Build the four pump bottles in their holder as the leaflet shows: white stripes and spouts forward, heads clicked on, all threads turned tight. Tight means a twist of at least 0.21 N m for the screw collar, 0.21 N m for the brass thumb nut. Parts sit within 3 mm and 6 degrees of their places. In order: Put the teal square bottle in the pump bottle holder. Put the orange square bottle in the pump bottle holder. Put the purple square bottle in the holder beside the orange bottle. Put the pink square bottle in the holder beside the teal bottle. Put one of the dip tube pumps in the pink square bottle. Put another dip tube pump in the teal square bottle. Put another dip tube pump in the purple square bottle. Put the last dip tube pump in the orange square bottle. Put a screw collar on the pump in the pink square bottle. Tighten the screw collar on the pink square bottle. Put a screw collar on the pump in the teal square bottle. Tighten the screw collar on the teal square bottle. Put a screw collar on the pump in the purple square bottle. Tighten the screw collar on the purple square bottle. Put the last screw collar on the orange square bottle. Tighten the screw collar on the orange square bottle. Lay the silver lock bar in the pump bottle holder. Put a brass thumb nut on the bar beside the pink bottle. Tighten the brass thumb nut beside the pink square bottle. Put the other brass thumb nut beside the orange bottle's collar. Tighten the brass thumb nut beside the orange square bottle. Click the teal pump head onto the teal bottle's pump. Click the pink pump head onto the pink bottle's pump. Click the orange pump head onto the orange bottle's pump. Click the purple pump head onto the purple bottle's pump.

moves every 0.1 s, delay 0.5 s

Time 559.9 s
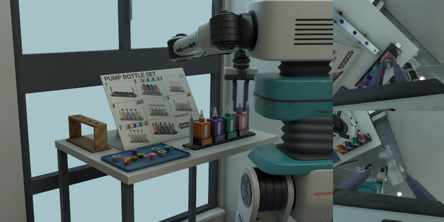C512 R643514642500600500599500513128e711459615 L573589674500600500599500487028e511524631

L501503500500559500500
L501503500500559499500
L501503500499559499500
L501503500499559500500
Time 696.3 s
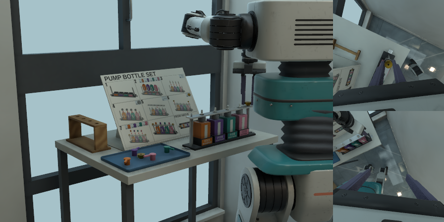C512 R643514642500600500599500513128e711460615 L583584683500600500591500460027e524503638

L500500500500556500500
L500500500500556500500
L500500500499557500500
L500500500499557500500
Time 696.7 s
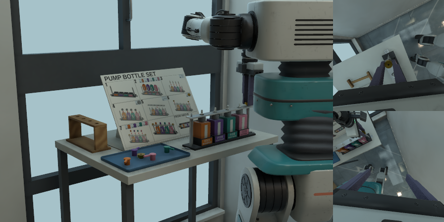C512 R643514642500600500599500513128e711460615 L583584683500600500529500404027e524505638

L500500500500556500500
L500500500500556500500
L500500500500557500500
L500500500500557500500
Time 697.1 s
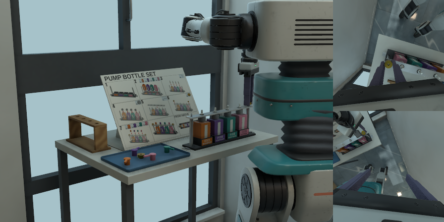C512 R643514642500600500599500513128e711460615 L583584683500600500447500415027e524506638

L500500500500555500500e501499501
L500500500500544500500
L500500500500532500510
L500500500500517500508
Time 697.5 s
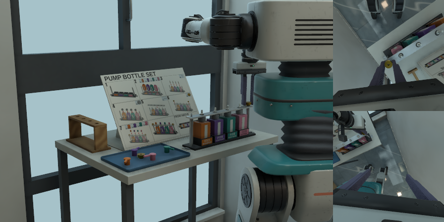C512 R643514642500600500599500513128e711460615 L583584683500600500401500485027e524507637

hold
L500500500500501500500
L500500500500498500500
L500500500500488500500
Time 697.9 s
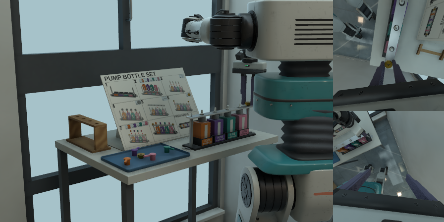C512 R643514642500600500599500513128e711459615 L583584683500600500417500555027e524507637

L500500500500475500500
L500500500500461500500
L500500500500450500500
L500500500500445500500
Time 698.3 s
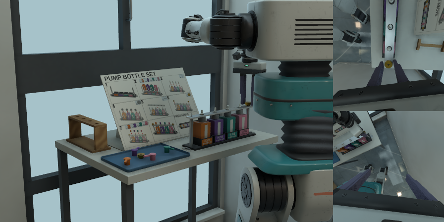C512 R643514642500600500599500513128e711459615 L583584683500600500422500563035e523507637

Re500501500 L500500500500443500500e502496500
L500500500500443500500
L500500500500444500500
L500500500500444500500
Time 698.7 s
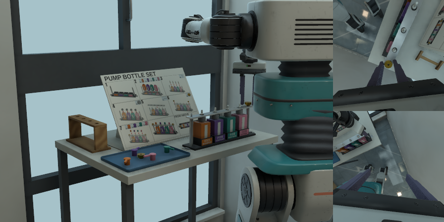C512 R643514642500600500599500513128e711459615 L583584683500600500402500522035e524507637

L500500500500444500500
L500500500500444500500
L500500500500444500500
L500500500500443500500
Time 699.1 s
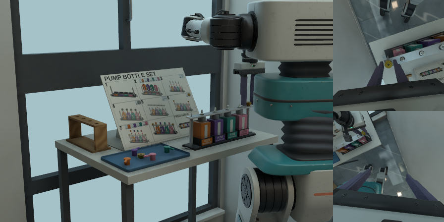C512 R643514642500600500599500513128e711460615 L583585683500600500419500441035e524506638

L500500500501443500500e500495500
L500500500501444500500
L500500500500444500500
L500500500500444500500
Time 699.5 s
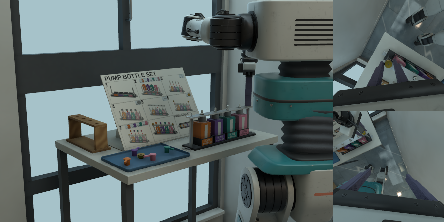C512 R643514642500600500599500513128e711460615 L583585683500600500492500400035e524506638

L500500500500444500500
L500500500500444500500
L500500500500443500500
L500500500500443500500e501495500
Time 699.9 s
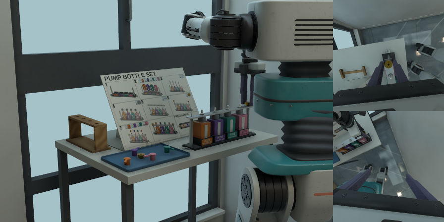C512 R643514642500600500599500513128e711460615 L583585683500600500570500429035e524504638

L500500500500444500500
L500500500500444500500
L500500500500444501500
L500499500500444501500
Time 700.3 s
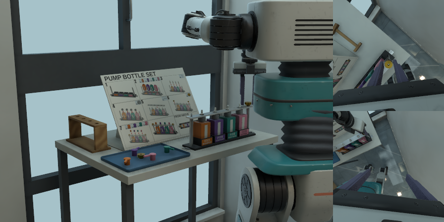C512 R643514642500600500599500513128e711460615 L583585683500600500600500506035e524504638

L501499500500446500500
L500500500500456500500
L500501500500468500465
L500500500500483500500
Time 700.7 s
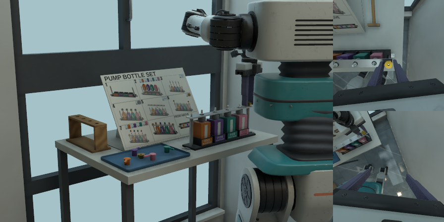C512 R643514642500600500599500513128e711460615 L583585683500600500560500580035e524502638

L500500500500495500500
hold
L500500500500500500500
hold
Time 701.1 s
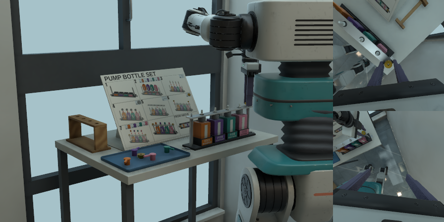C512 R643514642500600500599500513128e711460615 L583584683500600500492500600035e525501638

hold
L500500500500512500500
L500500500500526500500
L500500500500540500500
L500500500500550500500
L500500500500555500500e500500500
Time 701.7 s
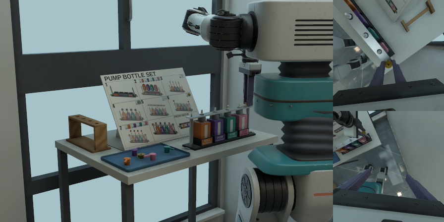C512 R643514642500600500599500513128e711460615 L583584683500600500483500598027e525500638

L500500500500556500500
L500500500500557500500
L500500500500557500500
L500500500500556500500
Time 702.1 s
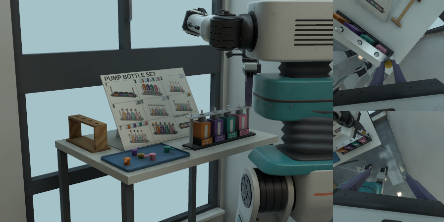C512 R643514642500600500599500513128e711460615 L583584683500600500519500598027e525501638

L500500500499556500500
L500500500499556500500
L500500500500557500500
L500500500500557500500
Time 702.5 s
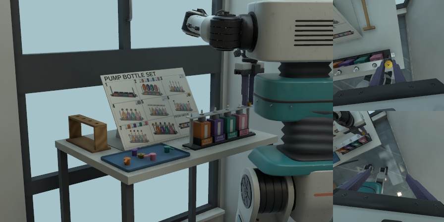C512 R643514642500600500599500513128e711460615 L583585683500600500580500560027e525502638

L500500500500556500500
L500500500500556499500
L500500500500557500500
L500500500500557500500
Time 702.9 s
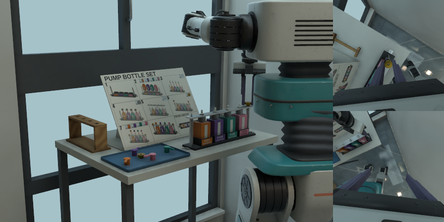C512 R643514642500600500599500513128e711460615 L583585683500600500595500469027e524504638

L500500500500556500500
L500500500499556500500
L500500500499556500500e501500500
L500500500500557500500
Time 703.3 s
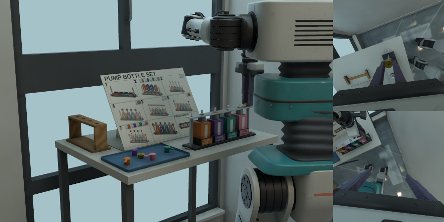C512 R643514642500600500599500513128e711460615 L583585683500600500538500408027e524505638

L500500500500557500500
L500500500500556500500
L500500500500556500500
L500500500500557500500
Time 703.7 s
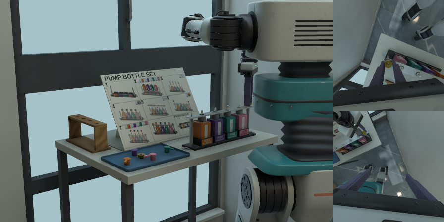C512 R643514642500600500599500513128e711460615 L583585683500600500455500411027e524507637

L500500500500555500500
L500500500500544500500
L500500500500532500510
L500500500500517500508
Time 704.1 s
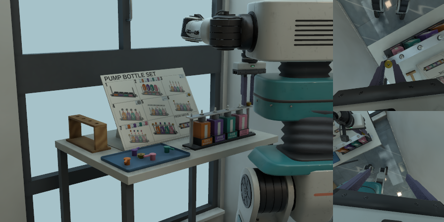C512 R643514642500600500599500513128e711460615 L583585683500600500403500476027e524507637

hold
L500500500500501500500
L500501500500498500500
L500501500500488500500
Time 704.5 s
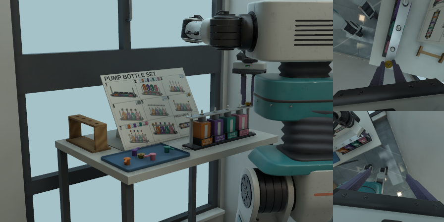C512 R643514642500600500599500513128e711460615 L583585683500600500414500551027e524508637

L500500500500475500500
L500500500500461500500e502496501
L500500500500450500500
L500500500500444500500
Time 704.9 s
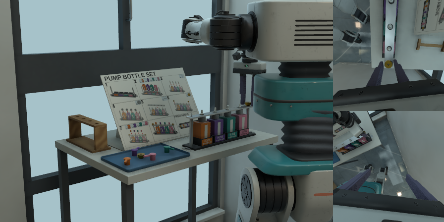C512 R643514642500600500599500513128e711460615 L583585683500600500423500564037e523508637

L500500500500443500500
L500500500500444500500
L500500500500444500500
L500500500500443500500
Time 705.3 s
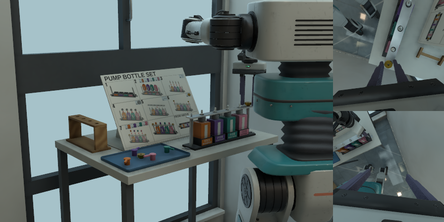C512 R643514642500600500599500513128e711460615 L583585683500600500405500532035e524507637

Re500501500 L500500500500443500500e500495500
L500500500500444500500
L500499500500444500500
L500500500500444500500
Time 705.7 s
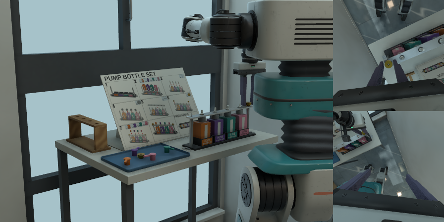C512 R643514642500600500599500513128e711459615 L583585683500600500413500450035e524507638

L500500500500443500500
L500500500500443500500
L500500500501444500500
L500500500501444500500
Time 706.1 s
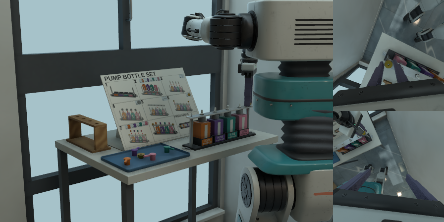C512 R643514642500600500599500513128e711460615 L583585683500600500481500402035e524505638

L500500500500444500500
L500500500500443500500e501496500
L500500500500443500500
L500499500500444500500
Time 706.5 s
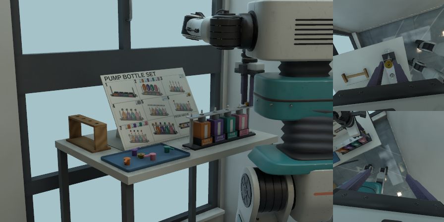C512 R643514642500600500599500513128e711460615 L583585683500600500562500422035e524505638

L500500500500444500500
L500500500500444500500
L501500500500444500500e503493500
L501500500500443500500
